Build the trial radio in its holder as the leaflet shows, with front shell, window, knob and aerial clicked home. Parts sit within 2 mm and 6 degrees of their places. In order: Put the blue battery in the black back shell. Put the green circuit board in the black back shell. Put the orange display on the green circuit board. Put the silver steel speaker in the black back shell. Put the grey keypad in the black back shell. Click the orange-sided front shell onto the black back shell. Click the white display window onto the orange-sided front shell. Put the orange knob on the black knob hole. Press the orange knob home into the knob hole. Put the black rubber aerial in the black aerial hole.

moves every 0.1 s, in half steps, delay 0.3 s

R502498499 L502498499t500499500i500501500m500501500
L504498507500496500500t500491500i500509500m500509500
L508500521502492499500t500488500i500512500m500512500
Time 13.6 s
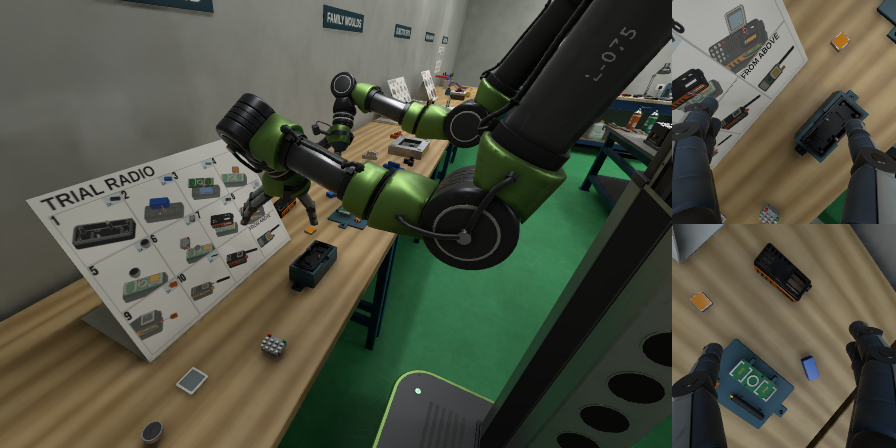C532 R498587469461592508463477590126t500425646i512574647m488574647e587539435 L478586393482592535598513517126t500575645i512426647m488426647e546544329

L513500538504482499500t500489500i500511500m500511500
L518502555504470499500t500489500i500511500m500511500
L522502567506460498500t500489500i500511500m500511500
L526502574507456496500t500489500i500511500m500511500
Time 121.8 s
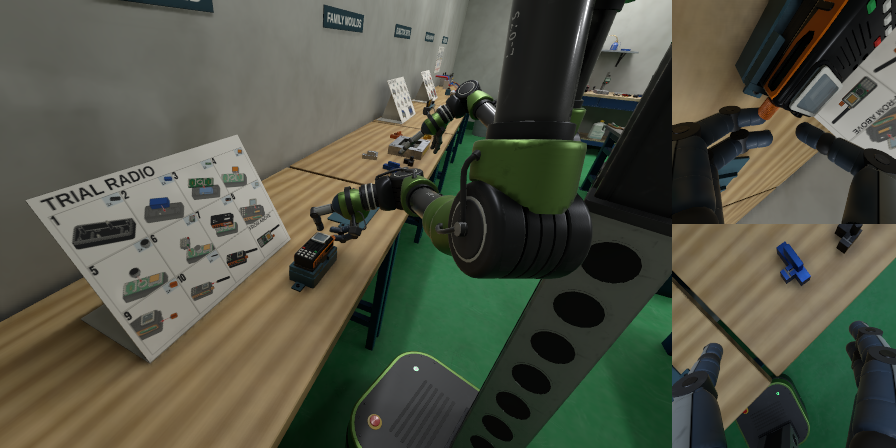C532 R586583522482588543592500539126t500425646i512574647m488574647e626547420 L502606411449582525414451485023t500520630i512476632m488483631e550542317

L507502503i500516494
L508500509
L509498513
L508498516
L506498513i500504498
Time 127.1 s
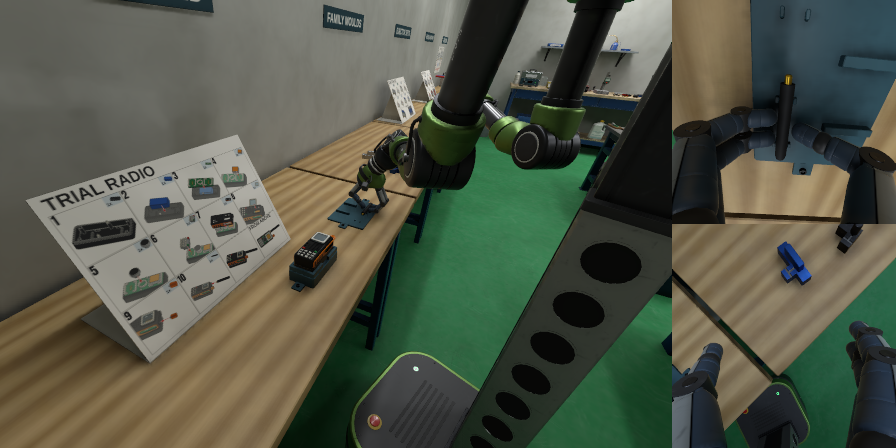C532 R586583521482588543592500539126t500425646i512574647m488574647e626547420 L537620469500600500411500545010t500514629i512487631m488487631e549544377

Lt500497498i500503498m500502498
Lt500495496i500505497m500504497
Lt500494496i500505497
Lt500494496i500505497m500505498
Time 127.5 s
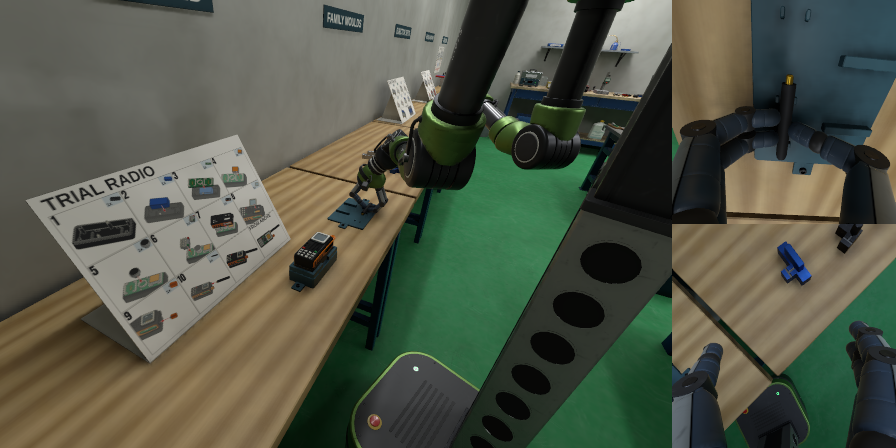C532 R586583521482588543592500539126t500425646i512574647m488574647e626547420 L537620468500600500411500545007t500513629i512488631m488488631e549544377

Lt500494497
hold
hold
hold
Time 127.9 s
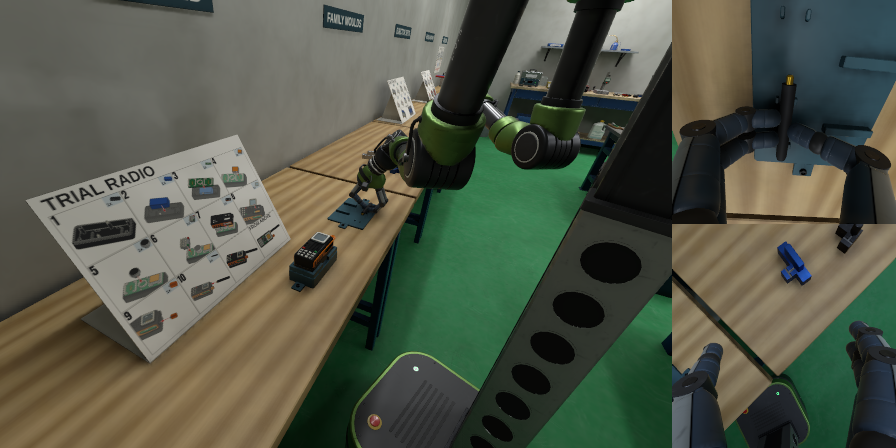C532 R586583521482588543592500539126t500425646i512574647m488574647e626547420 L537620469500600500411500545006t500512628i512489630m488489630e549544377

L501494497
L501488497
L501480497
L497472495
L488458481509500503500
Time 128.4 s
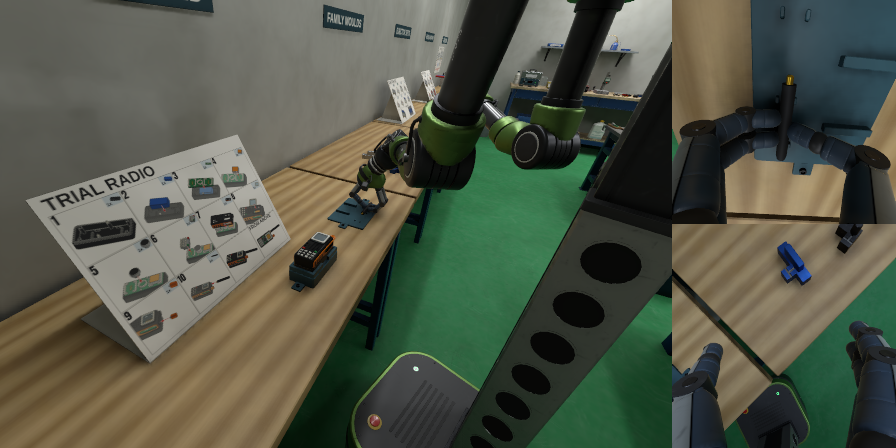C532 R586583521482588543592500539126t500425646i512574647m488574647e626547420 L537619469500600500411500545006t500512629i512489630m488489630e549544376

L478446462519500507500
L468450442531500511500
L459462429539500513500
L450478418544500512500
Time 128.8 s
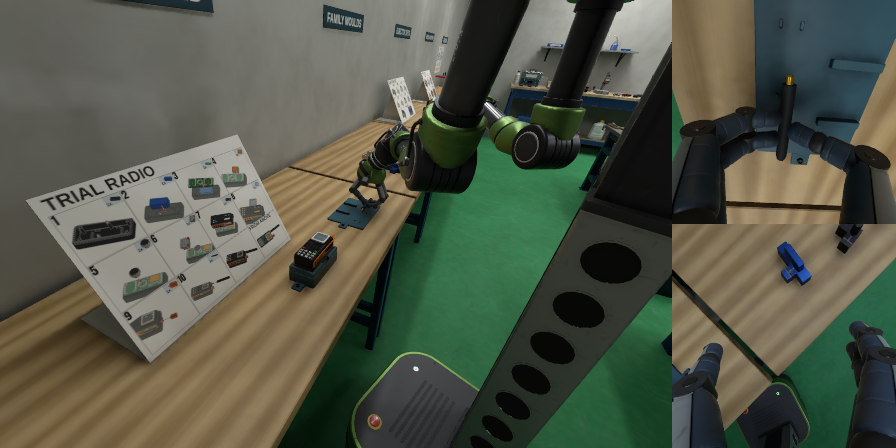C532 R586583522482588543592500539126t500425646i512574647m488574647e626547420 L535612465498600506411495545006t500512629i512489630m488489630e549545370

L443486408544500512500
L437492398528500513500
L433496391511498517500
L431500392491496523500
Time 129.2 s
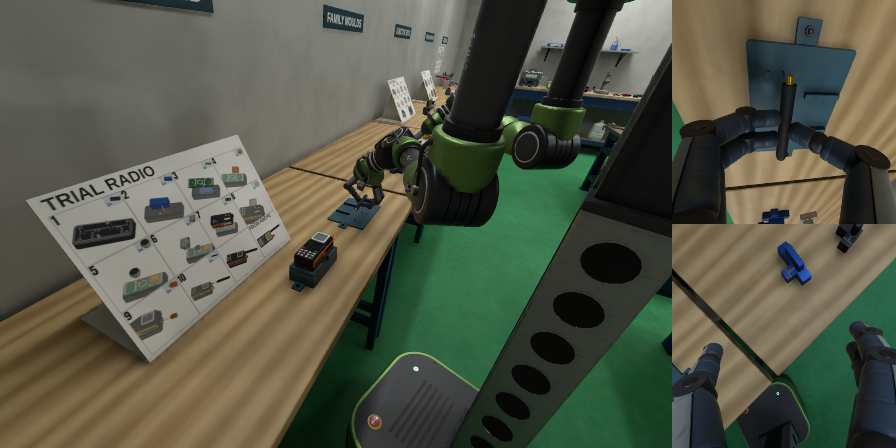C532 R586583521482588543592500539126t500425646i512574647m488574647e626547420 L527608454491596527411480542006t500512629i512489630m488489630e548548346

L433502396478494526500
L436502403475494528500
L444500412478494526500
L456500431487496520500
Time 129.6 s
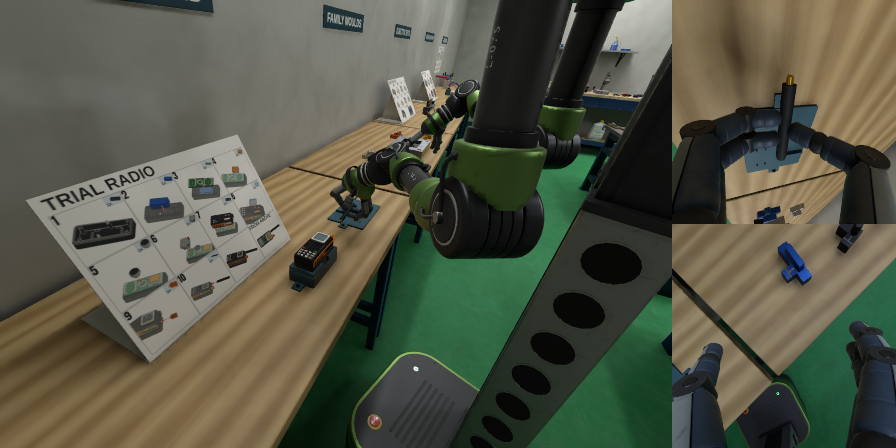C532 R586583521482588543592500539126t500425646i512574647m488574647e626547420 L515607436480594527414470541006t500512629i512489630m488489630e550546329

L469500448
L482500469497498507500
hold
hold
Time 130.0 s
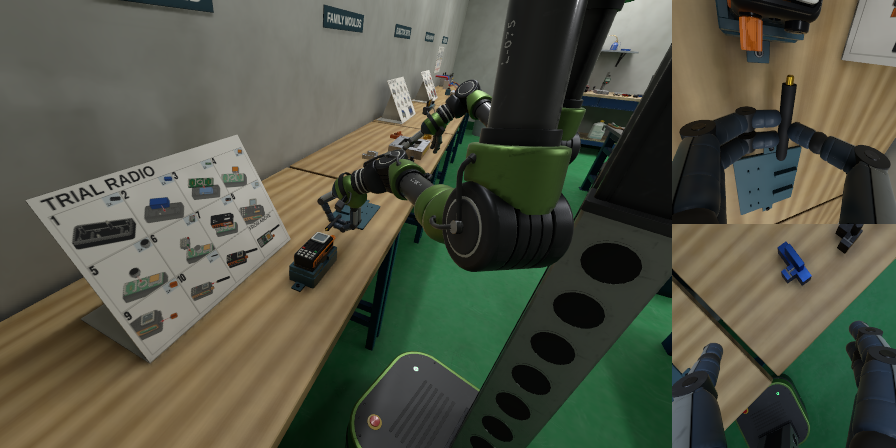C532 R586583521482588543592500539126t500425646i512574647m488574647e626547420 L507608423468593517417464542006t500512629i512489630m488489630e552544322

hold
hold
L501500497
L500500493502502499500
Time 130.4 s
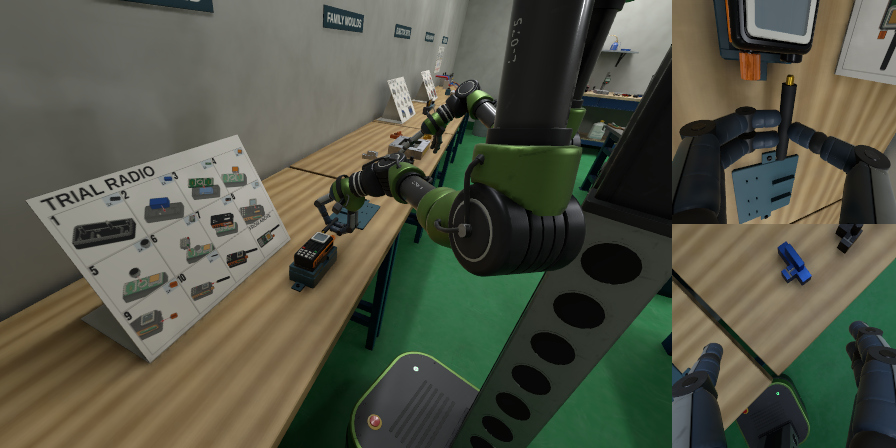C532 R586583521482588543592500539126t500425646i512574647m488574647e626547420 L506608421467593517417463541006t500512629i512489630m488489630e553543321

L498500489
L497500488
L497500488
L497500488
L495500489
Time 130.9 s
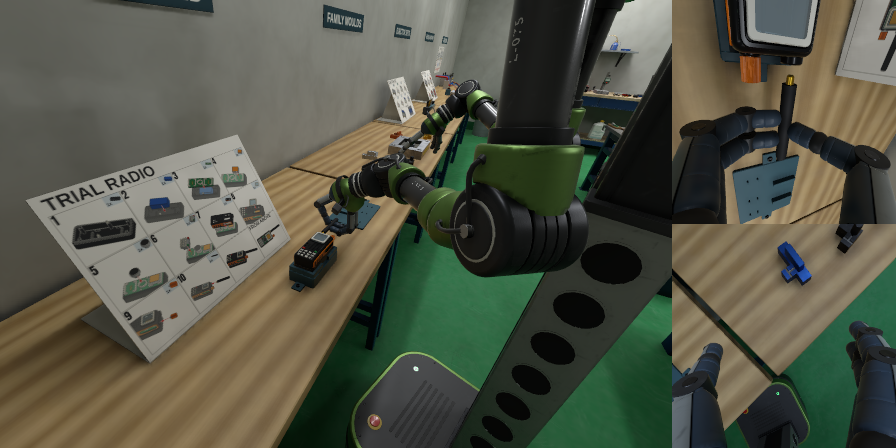C532 R586583521482588543592500539126t500425646i512574647m488574647e626547420 L505608420467593517417463542006t500512629i512489630m488489630e553543320

L495500489
hold
L498498494
hold
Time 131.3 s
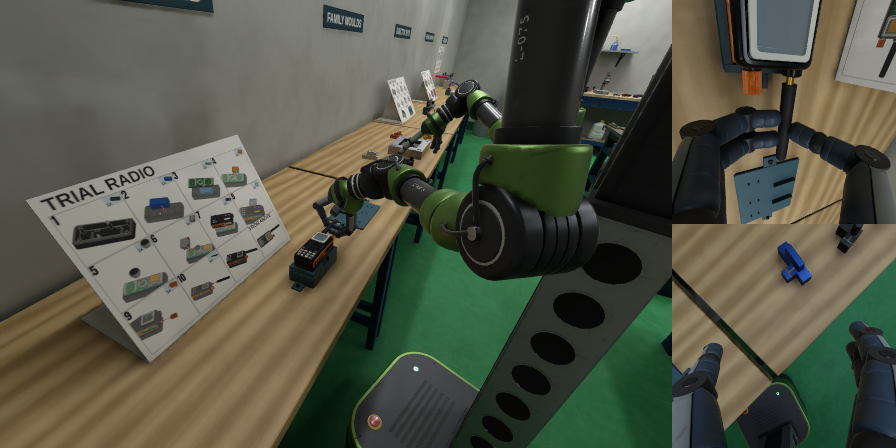C532 R586583521482588543592500539126t500425646i512574647m488574647e626547420 L505608418467593518417463542006t500512629i512489630m488489630e554543319

hold
hold
L500500496t500491494i500507496m500508495
L497502492t500487492i500510495m500511494
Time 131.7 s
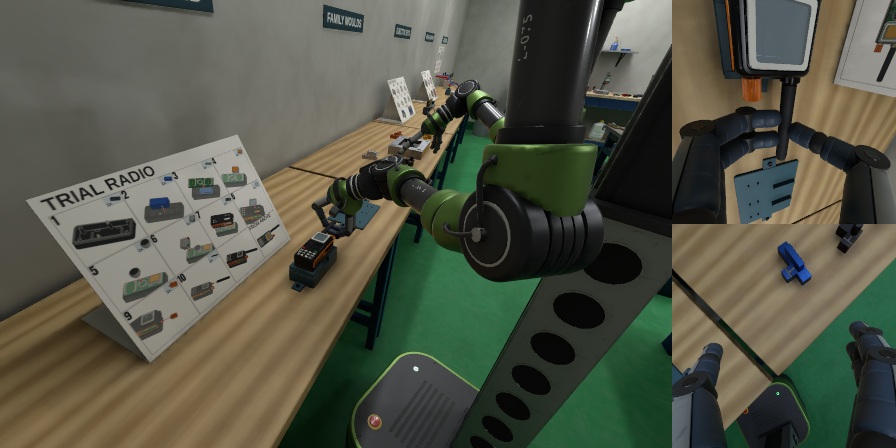C532 R586583521482588543592500539126t500425646i512574647m488574647e626547420 L504608418467593518417463542006t500512629i512489630m488489630e555542318

L497502488m500511494
L495502484i500510495
L494502483t500488492
L491504479
hold
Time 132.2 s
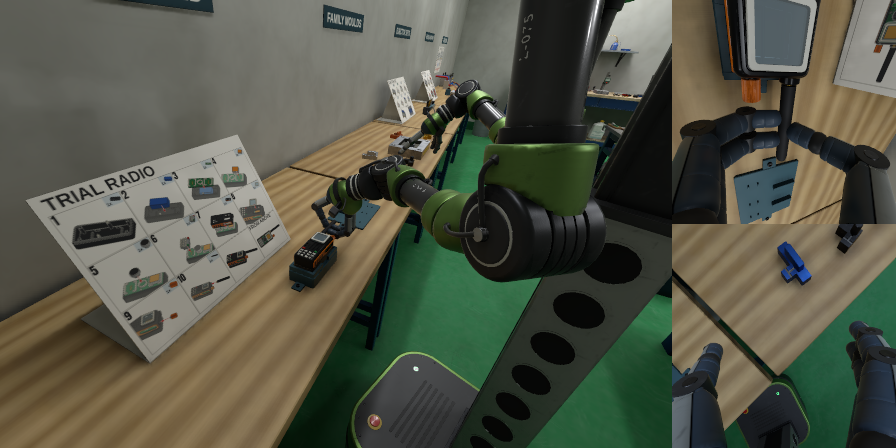C532 R586583521482588543592500539126t500425646i512574647m488574647e626547420 L504608418467593518417463542005t500511628i512489630m488490630e555542318

hold
hold
L497504488
L498502494
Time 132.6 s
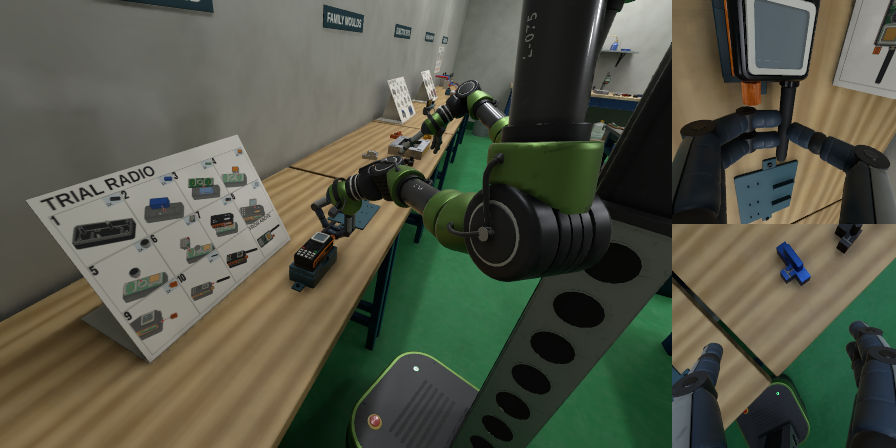C532 R586583522482588543592500539126t500425646i512574647m488574647e626547420 L504608417467593518417463542004t500511628i512489630m488490630e556542318

L501502497
L500500500t500490494i500508496m500508496
Lt500497498i500503499m500503499
Lt500501500i500499500m500499500
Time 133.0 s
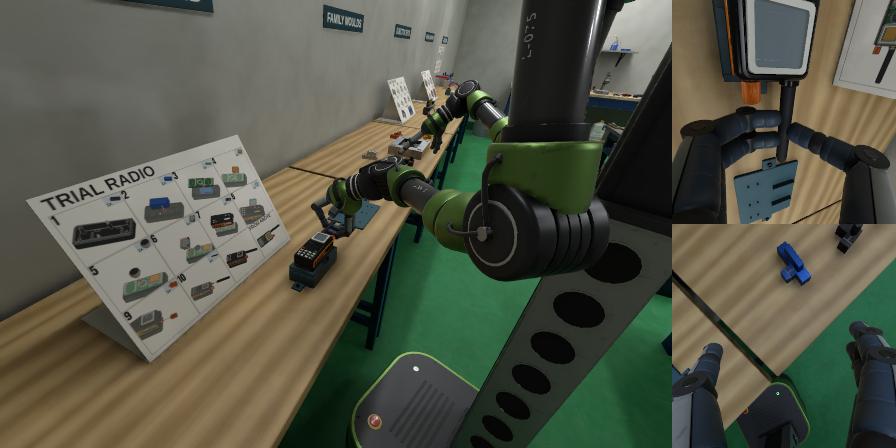C532 R586583521482588543592500539126t500425646i512574647m488574647e626547420 L504608417467593518417463542004t500511628i512489630m488490630e555542318

Lt500502500i500498500m500498500
Lt500503500i500497500m500497500
Lt500504500i500496500m500496500
Lt500510501i500490500m500491500
Li500492500
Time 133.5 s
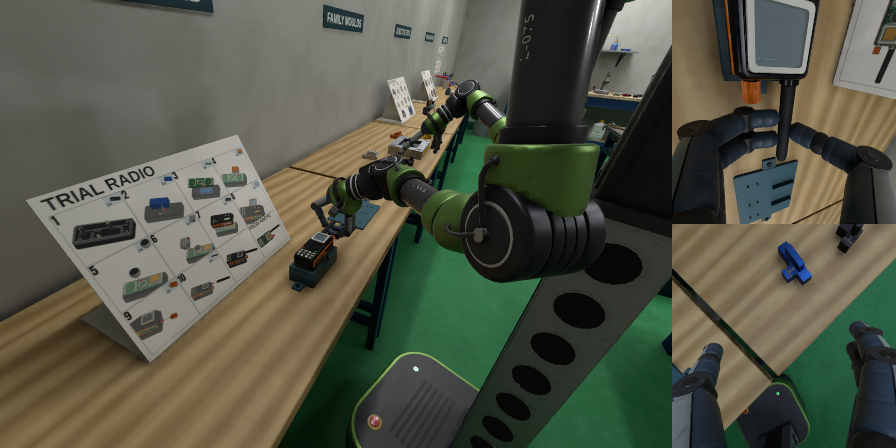C532 R586583521482588543592500539126t500425646i512574647m488574647e626547420 L504608417467593518417463542009t500513628i512487630m488487630e555542318

Lt500506501
hold
hold
hold
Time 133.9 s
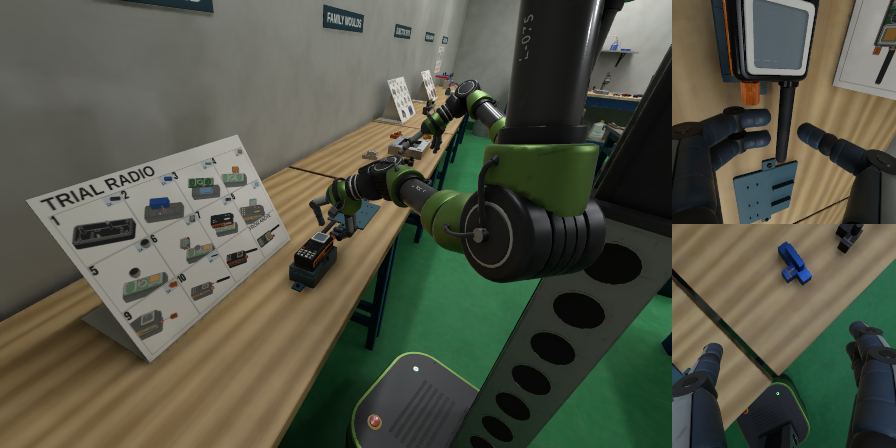C532 R586583521482588543592500539126t500425646i512574647m488574647e626547420 L504608417467593518417463542028t500523629i512478630m488479630e555542318

L499486503502500499500t500508500i500492500m500491500
L498472504503500498500t500517509i500483509m500483509
L498446501508502495500t500516514i500484514m500483514
L501426494513504491500i500489511
L512406478520504490500t500507507i500493507m500493507
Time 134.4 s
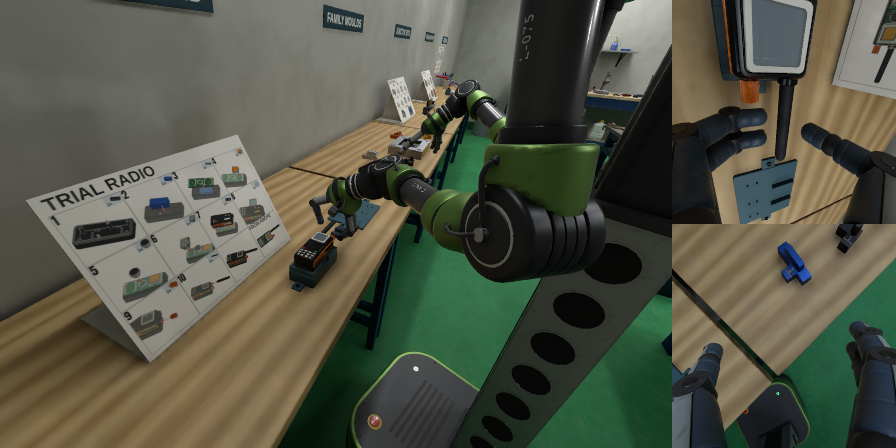C532 R586583521482588543592500539126t500425646i512574647m488574647e626547420 L503605418468593519417463542050t500534635i512467636m488467636e555542318

L525396458520504490500
L537396439516504492500i500498501
L545404426511502495500t500501500
L545422426508502497500
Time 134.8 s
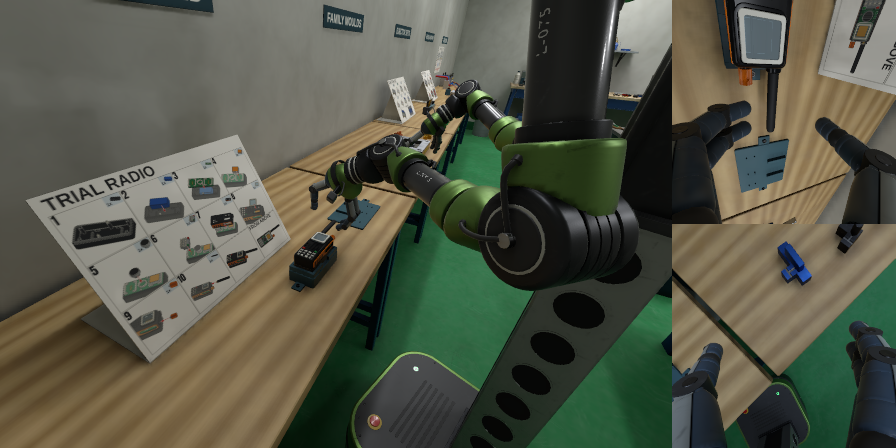C532 R586583521482588543592500539126t500425646i512574647m488574647e626547420 L505592415473592528416464540069t500543644i512457645m488457645e560539311

L542438433508502497500
L533456448506502498500
L525470460
L514484477
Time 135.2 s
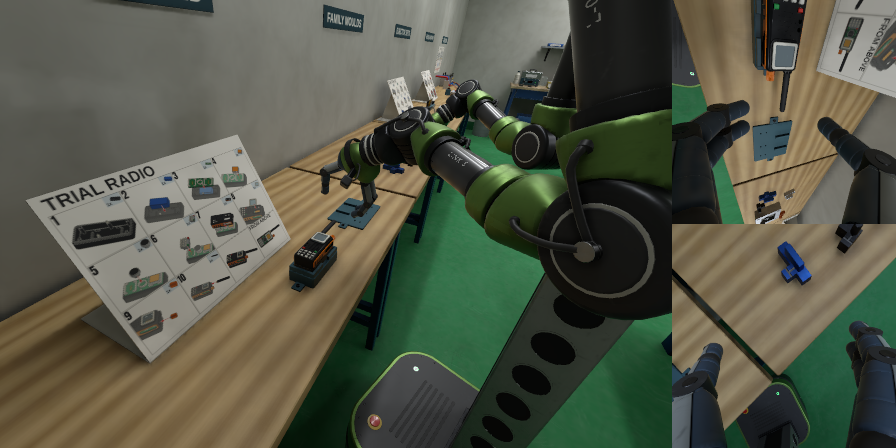C532 R586583521482588543592500539126t500425646i512574647m488574647e626547420 L513577403476591534415464539070t500544644i512457645m488457646e562529294

hold
hold
hold
hold
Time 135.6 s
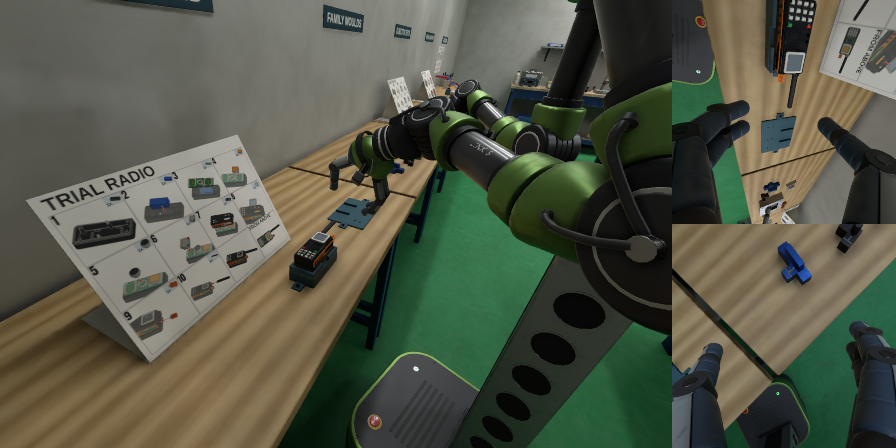C532 R586583521482588543592500539126t500425646i512574647m488574647e626547420 L516573398477591535415463539070t500544644i512457645m488457646e559524287

hold
L501500502
hold
hold
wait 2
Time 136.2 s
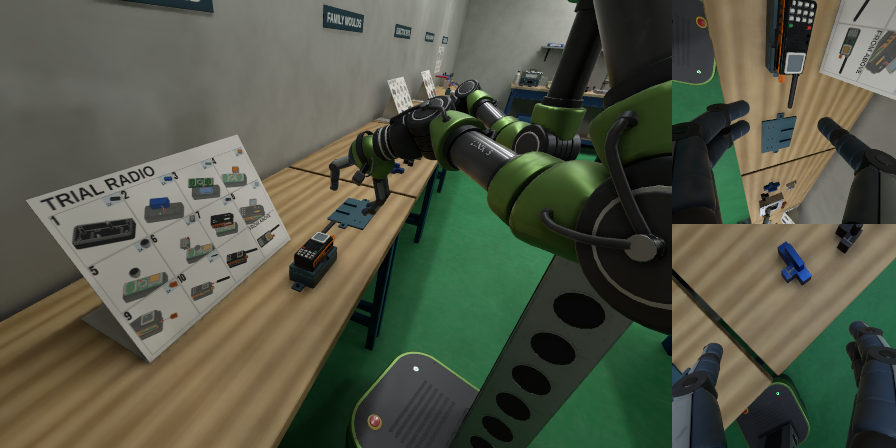C532 R586583521482588543592500539126t500425646i512574647m488574647e626547420 L516573399477591535415463539070t500544644i512457645m488457646e559524287

hold
hold
hold
hold
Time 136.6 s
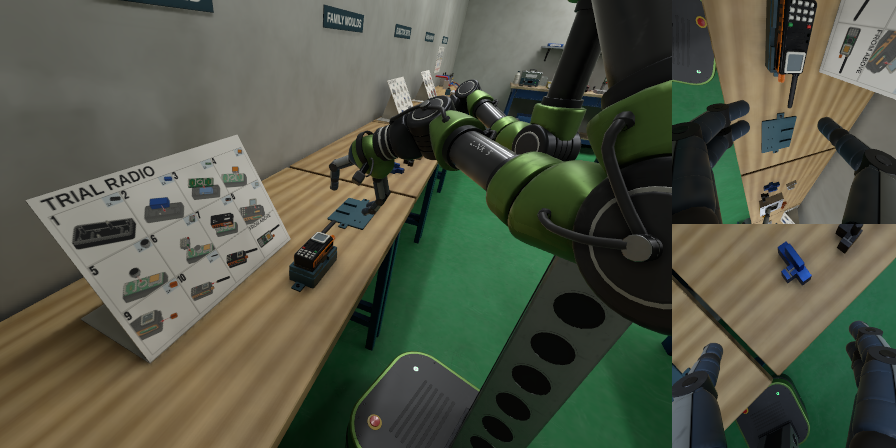C532 R586583521482588543592500539126t500425646i512574647m488574647e626547420 L516574399477591535415463539070t500544644i512457645m488457646e559524288

hold
hold
hold
hold
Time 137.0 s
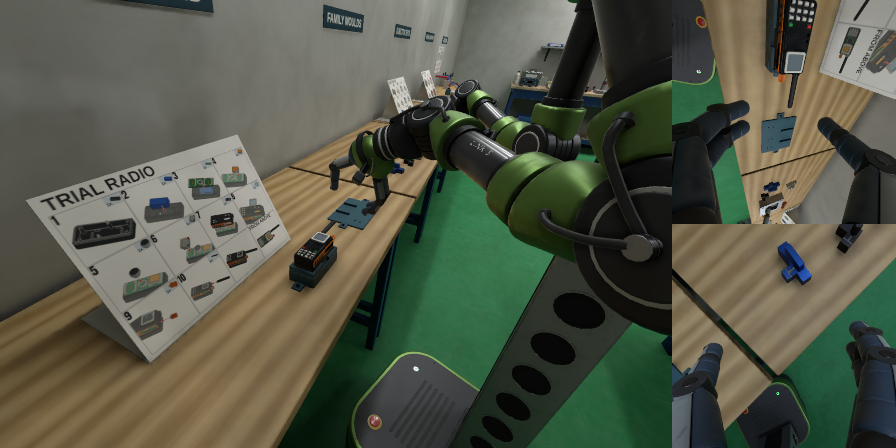C532 R586583521482588543592500539126t500425646i512574647m488574647e626547420 L516574399477591535415463539070t500544644i512457645m488457646e559524288

done
